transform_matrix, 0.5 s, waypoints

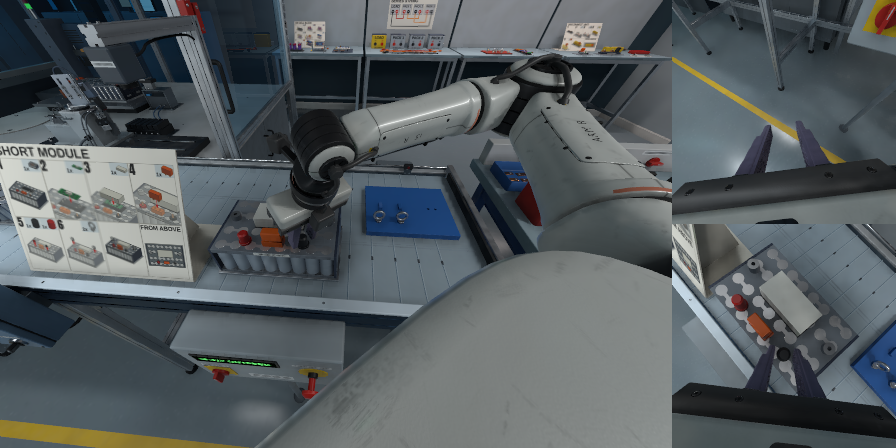R 438 -178 970, 36 1 -93, 1 -100 0, 33. L 233 359 585, 64 0 -77, 0 -100 0, 44. Base. Head -36 45. Camera 136 -48 1330, 57 -42 -71, -59 -81 0
right matrix: 0.931 0.014 0.364 0.438 0.012 -1.000 0.008 -0.178 0.364 -0.003 -0.931 0.970; gripper: 0.033
left matrix: 0.766 0.000 0.642 0.233 0.000 -1.000 0.000 0.359 0.642 0.000 -0.766 0.585; gripper: 0.044
base: 0.000 0.000 0.000
head: -0.630 0.785

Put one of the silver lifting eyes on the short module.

right matrix: 0.937 0.058 0.343 0.437 0.053 -0.998 0.022 -0.189 0.344 -0.002 -0.939 0.987; gripper: 0.036
left matrix: 0.766 0.000 0.643 0.234 0.000 -1.000 0.000 0.359 0.643 0.000 -0.766 0.585
